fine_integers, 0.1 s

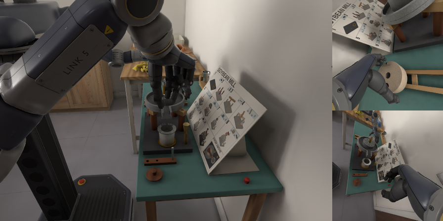R 441 -326 1099, 0 0 -100, 55 83 0, 30, tips 14 25 124, 24 69 125, 7 70 125, -10 40 66, -21 39 59. L 548 295 802, 0 0 -100, -51 86 0, 96, tips 15 19 119, 21 -111 120, 4 -112 122, -13 -113 118, -28 -110 98. Base. Camera 414 -720 1301, 6 86 -51, 100 -7 -1
44114,-32609,109924,9046,30053,52,2951,1444,2480,12412,2390,6901,12535,672,6960,12516,-999,3997,6573,-2108,3908,5924,54847,29536,80208,-8285,30276,14,9600,1483,1868,11921,2141,-11144,12026,407,-11220,12188,-1257,-11302,11818,-2812,-11039,9809,0,0,0

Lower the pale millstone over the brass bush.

44116,-32623,109926,9050,30055,61,2959,1463,2519,12406,2396,6888,12534,674,6964,12513,-1003,3995,6573,-2165,3916,5884,54848,29522,80002,-8285,30268,16,9600,1476,1885,11912,2136,-11149,12021,408,-11224,12182,-1252,-11307,11813,-2801,-11048,9823,-2,17,1
